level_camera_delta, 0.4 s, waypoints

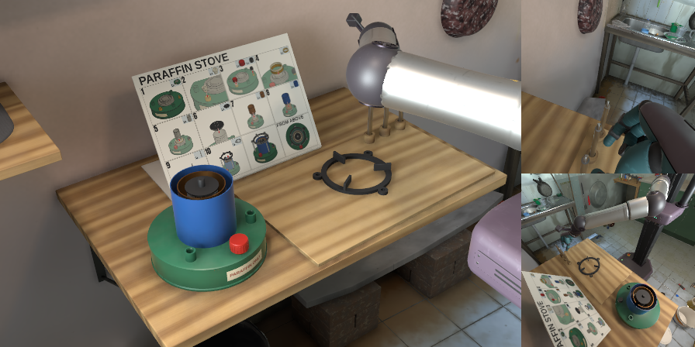R 259 695 1391, -23 91 35, 83 0 56, 17, tips 15 24 124, 16 69 125, 6 43 75, -10 40 67, -21 39 59. Base. Camera 868, -2 56 83, 100 4 0

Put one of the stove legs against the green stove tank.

R493533510500500500493t500506499i500495499m500500499r500500498l500500499 B500500500
